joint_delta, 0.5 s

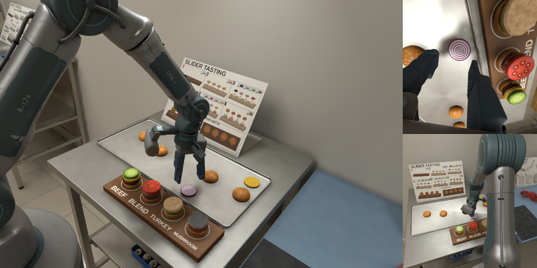R joints 46 32 111 3 44 -73, 369 -345 54, -5 10 -99, -41 91 11, 60. Torso joints 205. Base. Camera -321 -434 648, 85 4 -52, 8 -99 6

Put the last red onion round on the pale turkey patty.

R497508505501485502500 B500500500
